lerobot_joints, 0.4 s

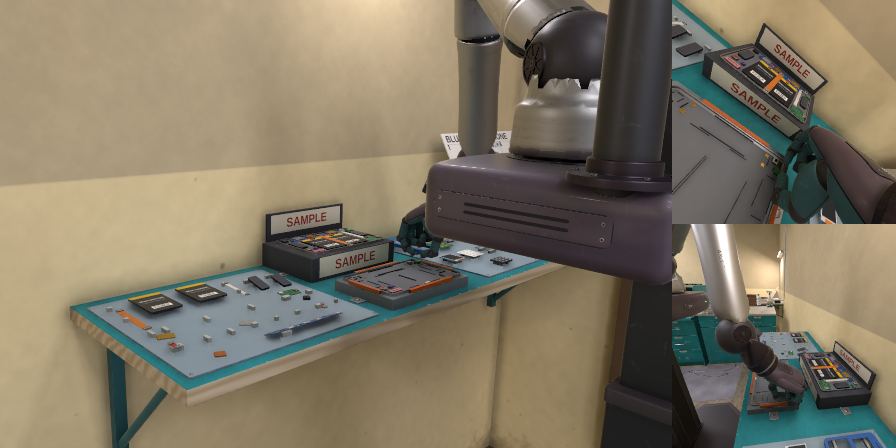R joints 34 62 -11 99 -70 -33 39, 488 -279 28, 0 0 -100, 100 -1 0, 5, tips 17 32 106, 18 61 107, 6 44 74, -10 41 64, -21 39 58. Torso joints 822. Base. Camera -255 677 355, 70 -68 -21, -69 -72 3
{"j1.pos": 34.5, "j2.pos": 61.6, "j3.pos": -10.7, "j4.pos": 98.6, "j5.pos": -69.7, "j6.pos": -32.6, "j7.pos": 38.7, "grip.pos": 5, "thumb_x.pos": 17.3, "thumb_y.pos": 32.4, "thumb_z.pos": 106.1, "index_x.pos": 18.0, "index_y.pos": 61.4, "index_z.pos": 107.5, "middle_x.pos": 6.3, "middle_y.pos": 43.5, "middle_z.pos": 73.6, "ring_x.pos": -9.6, "ring_y.pos": 41.3, "ring_z.pos": 63.8, "little_x.pos": -21.1, "little_y.pos": 38.5, "little_z.pos": 58.4, "t1.pos": 822.3, "forward.pos": 0.0, "left.pos": 0.0, "turn_left.pos": 0.0}

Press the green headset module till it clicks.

{"j1.pos": 34.4, "j2.pos": 60.7, "j3.pos": -10.8, "j4.pos": 99.0, "j5.pos": -70.5, "j6.pos": -32.5, "j7.pos": 39.5, "grip.pos": 4, "thumb_x.pos": 17.3, "thumb_y.pos": 34.9, "thumb_z.pos": 106.1, "index_x.pos": 17.7, "index_y.pos": 58.7, "index_z.pos": 107.4, "middle_x.pos": 6.1, "middle_y.pos": 43.7, "middle_z.pos": 74.0, "ring_x.pos": -9.6, "ring_y.pos": 40.2, "ring_z.pos": 65.9, "little_x.pos": -21.2, "little_y.pos": 39.5, "little_z.pos": 59.5, "t1.pos": 822.3, "forward.pos": 0.0, "left.pos": 0.1, "turn_left.pos": 0.0}
